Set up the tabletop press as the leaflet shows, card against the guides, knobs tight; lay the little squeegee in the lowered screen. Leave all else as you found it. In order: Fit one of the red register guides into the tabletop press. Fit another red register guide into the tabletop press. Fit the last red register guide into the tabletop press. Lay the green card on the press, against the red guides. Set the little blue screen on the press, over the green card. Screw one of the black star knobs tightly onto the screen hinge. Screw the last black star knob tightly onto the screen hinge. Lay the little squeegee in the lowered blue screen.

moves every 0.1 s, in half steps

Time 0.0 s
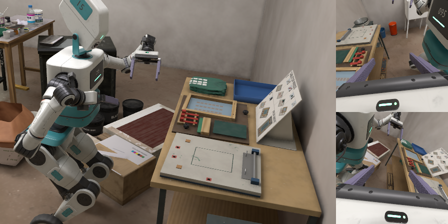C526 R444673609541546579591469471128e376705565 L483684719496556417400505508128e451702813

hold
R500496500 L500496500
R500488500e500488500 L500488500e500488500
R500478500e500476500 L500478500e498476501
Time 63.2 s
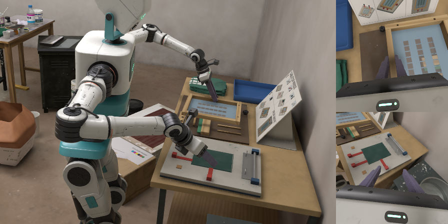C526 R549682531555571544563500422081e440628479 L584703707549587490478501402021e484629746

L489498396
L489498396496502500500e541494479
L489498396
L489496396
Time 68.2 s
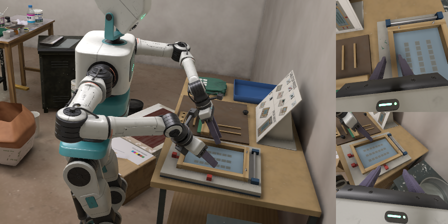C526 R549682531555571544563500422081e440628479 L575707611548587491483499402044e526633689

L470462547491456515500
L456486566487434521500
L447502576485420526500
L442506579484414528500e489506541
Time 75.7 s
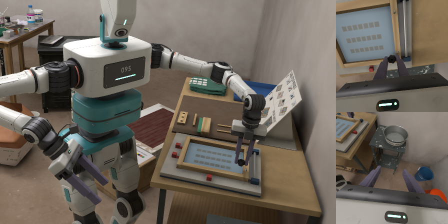C526 R463682474570571493491500400081e349628512 L591702557499600500599501484029e569635629

L548500486499474498500
L525500492500486496500
L507498497
L502498499500500500500
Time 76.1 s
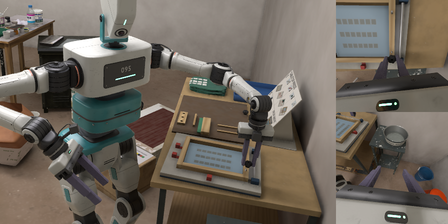C526 R463682474570571493491500400081e349628512 L596701555501600500600499493029e568634625

hold
hold
L499510509
L501518517
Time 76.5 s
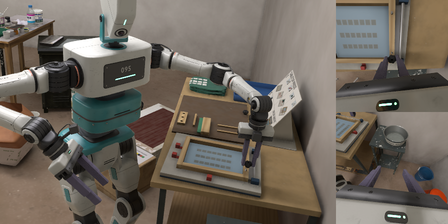C526 R463682474570571493491500400081e349628512 L596703556500600500600500493029e568635626

L501520519
L500516515
L501514508
L501512502
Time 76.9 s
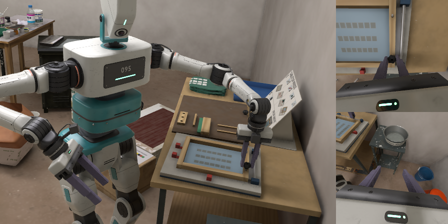C526 R463682474570571493491500400081e349628512 L596706559500600500600500493029e569636629

L500512500
L499512498
hold
hold
hold
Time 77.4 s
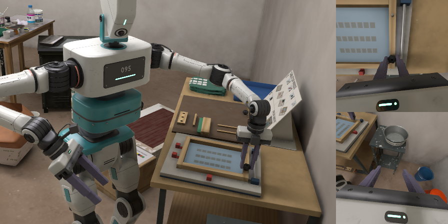C526 R463682474571571493491500400081e349628512 L596708559500600500600500493029e569637629

L499502498499526498500
L499502498499554498500
L499502498500578500500
L499502498500596500500
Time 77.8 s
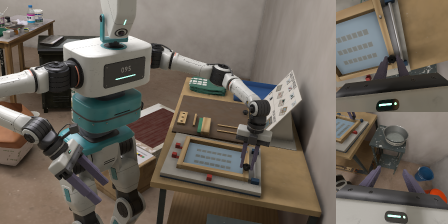C526 R463682474570571493491500400081e349628512 L596708559500600500591500458029e569637629

L499502498499602498500
L499502498498602501500
L497502499500604500500
L497502499500604500500
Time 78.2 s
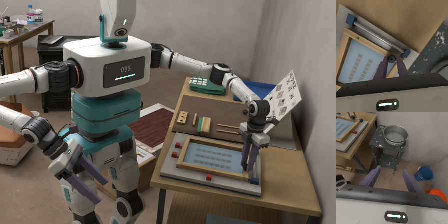C526 R463682474570571493491500400081e349628512 L597708559500600500535500406029e569637629

L497502499498604501500
L498502501498604501500
L498502501500602500500
L497502499500602500500
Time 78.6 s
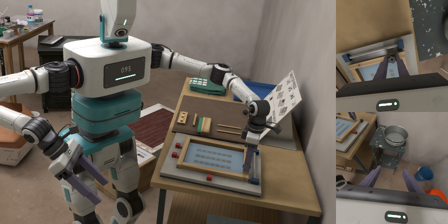C526 R463682474570571493491500400081e349628512 L597708559501600500458500409029e569636629

L498502501501604502500
L498502501501604502500
L498504501500602500500
L498504501501602502500
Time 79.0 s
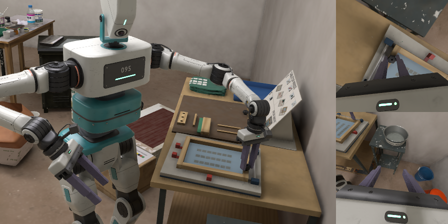C526 R463682474570571493491500400081e349628512 L596708559501600499406500465029e569636629

L498504501501602502500
L498504501500604500500
L498504501501604502500
L498504501503602501500
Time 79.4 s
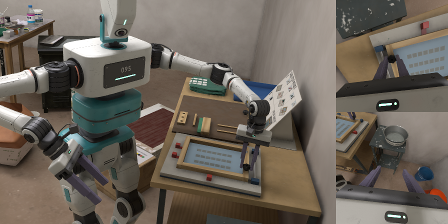C526 R463682474570571493491500400081e349628512 L596708559500600499409500542029e569636629

L498504501502602499500e500492500
L499504503502604499500
L499504503502604499500
L499504503502602499500
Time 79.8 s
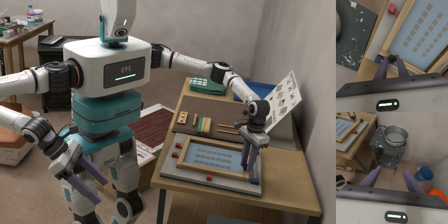C526 R463682474570571493491500400081e349628512 L596708559500600499466501594029e569635629

L499504503502602499500
L499504503502602499500
L499504503502602499500
L500504500502600499500
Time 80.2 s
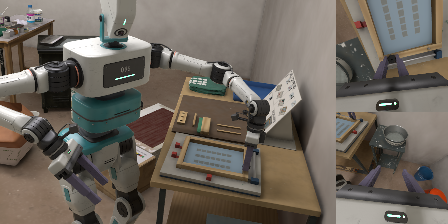C526 R463682474570571493491500400081e349628512 L596708559500600500542500591029e569635629

L500504500502586499500
L500504500500564500511
L500504500500536500500
hold
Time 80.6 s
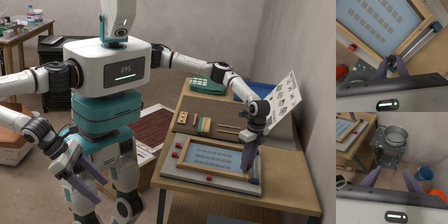C526 R463682474571571493491500400081e349628512 L596708559500600500580500560031e569635629

hold
L500500500499494498500
L500498500499474498500
L501498502500450500500
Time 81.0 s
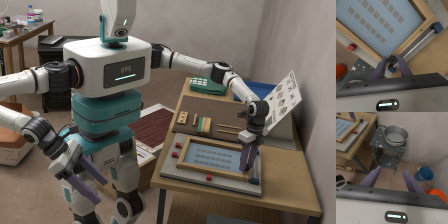C526 R463682474570571493491500400081e349628512 L596709559501600500575500566040e569635629

L500500500501422502500
L500500500500404500500
L500500500500396500500
L500500500500394500500
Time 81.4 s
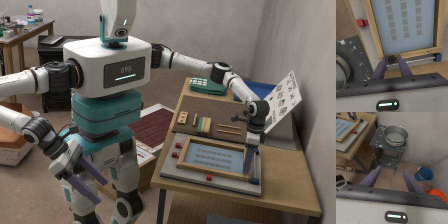C526 R463682474570571493491500400081e349628512 L596708559500600500517500599040e569635629

L502500499500394500500
L500500500500396500500
L500500500500396500500
L500500500500394500500
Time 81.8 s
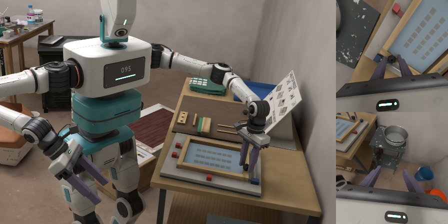C526 R463682474570571493491500400081e349628512 L596708559500600500441500580040e569636629

L500500500500394500500e501494497
L500500500500394500500
L500500500500394500500
L500500500500396500500
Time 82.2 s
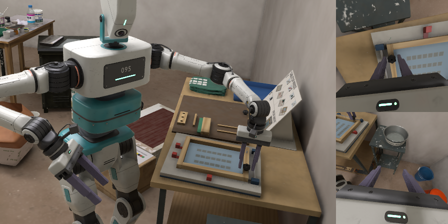C526 R463682474570571493491500400081e349628512 L596708559500600500401500512040e569635629

L500500500499396498500
L500500500499394498500
L500500500500394500500
L500502500500394500500
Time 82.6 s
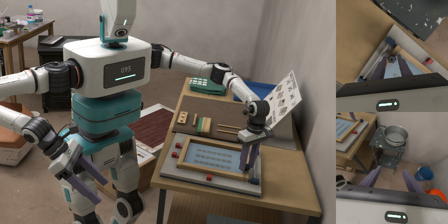C526 R463682474570571493491500400081e349628512 L596708559500600500422500437040e569636629

L500502500500394500500
L500500500500394500500
L500498500500396500500
L500500500500396500500
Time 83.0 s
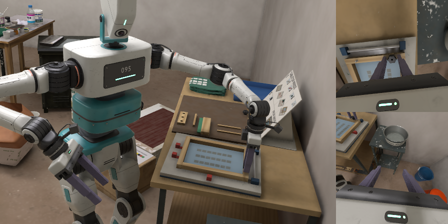C526 R463682474570571493491500400081e349628512 L596708559500600500491500400040e569636629

L500500500500394500500
L500500500500394500500
L500500500500394500500
L500500500500394500500
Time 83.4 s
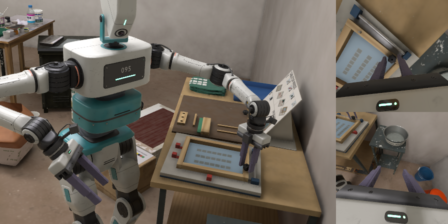C526 R463682474570571493491500400081e349628512 L596708559500600500566500425040e569637629

L500500500500396500500
L500500500500400500460
L500500500500428500500
L500500500500460500500
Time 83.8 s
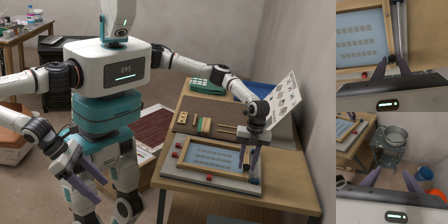C526 R463682474570571493491500400081e349628512 L596708559500600499599499485030e569638629

L498500501500482500500
hold
hold
hold
hold
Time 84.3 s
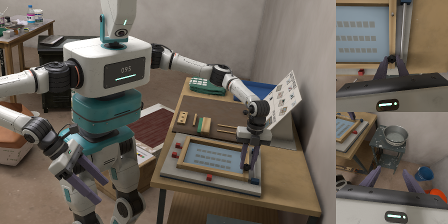C526 R464682474570571493491500400081e349628512 L596708559500600499600499493029e569638629

L498500501500526500500
L498500501500554500500
L498500501500578500500
L498500501502596499500
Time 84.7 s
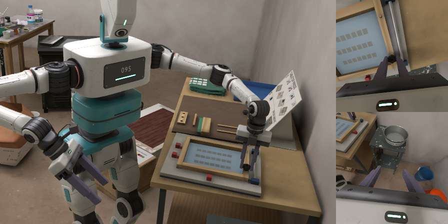C526 R464682474570571493491500400081e349628512 L596708559500600499591499459029e569638629

L498500501502604499500e500490500
L498500501500606500500
L500500500500606500500
L500500500502606499500
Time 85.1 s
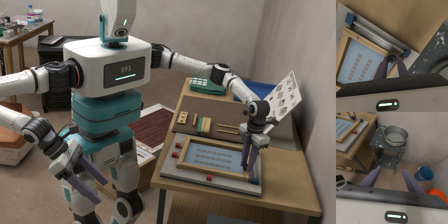C526 R463682474570571493491500400081e349628512 L596708559500600499536499407029e569636629

L500500500500604500500
L500500500500604500500
L500500500500604500500
L500500500500602500500
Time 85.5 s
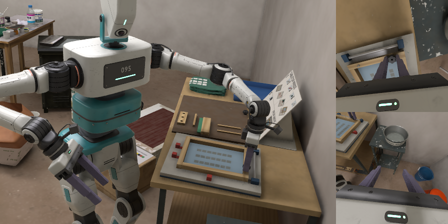C526 R463682474570571493491500400081e349628512 L596709559500600500458500409029e569636629

L500502500500602500500
L500502500500604500500
L500502500500604500500
L500502500500602500500
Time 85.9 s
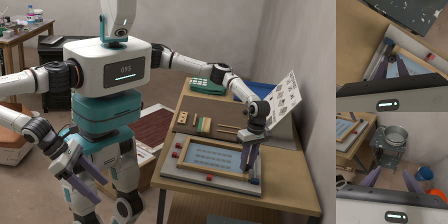C526 R463682474570571493491500400081e349628512 L596709559500600500406500465029e569636629

L500502500500602500500
L500502500500604500500
L498502501500604500500
L498502501500604500500
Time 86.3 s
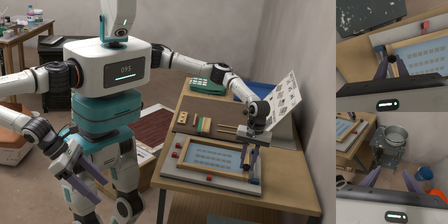C526 R463682474570571493491500400081e349628512 L596709559500600500409500542029e569636629

L498502501500604500500
L498502501500602500500
L498502501500602500500
L498502501500604500500
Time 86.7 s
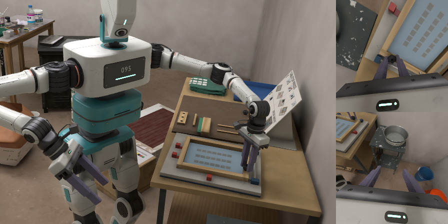C526 R464682474570571493491500400081e349628512 L596709559500600500465500594029e569635629

L498502501500604500500
L498502501500602500500
L498502501500602500500
L498502501500600500500
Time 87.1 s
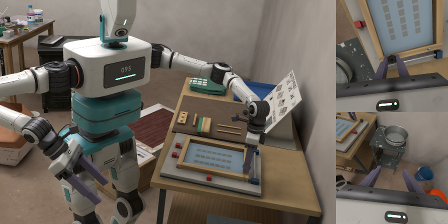C526 R464682474570571493491500400081e349628512 L596709559500600500542500591029e569635629

L498502501500586500500
L498502501500564500511
L498502501500536500500
hold
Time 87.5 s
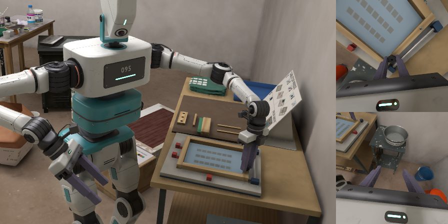C526 R464682474570571493491500400081e349628512 L596709559501600500580500560029e569635629

hold
L501500502500494500500
L503500501500474500500
L502500499500450500500
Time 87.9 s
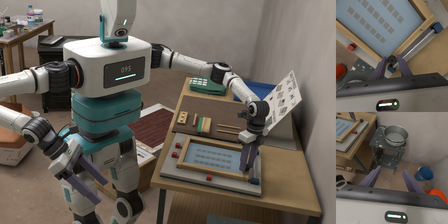C526 R463682474570571493491500400081e349628512 L596709559500600500575500566040e569635629

L499500498500424500500
L500500500500404500500e500494500
L500500500500396500500
L500498500500394500500
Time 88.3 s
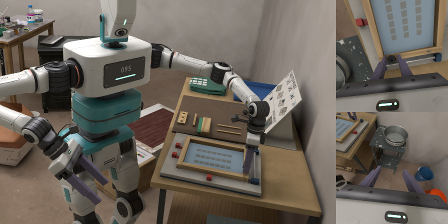C526 R463682474570571493491500400081e349628512 L596709559500600500517500599040e569635629

L500500500500394500500
L500500500500394500500
L499500498498394501500
L499500498500396500500
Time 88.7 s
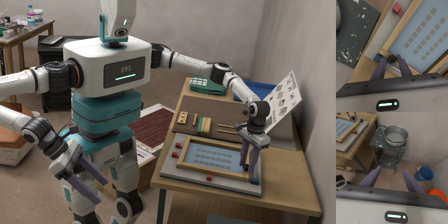C526 R463682474570571493491500400081e349628512 L596709559500600500440500580040e569635629

L500500500500396500500
L500500500500394500500
L501500502500394500500
L500500500500394500500
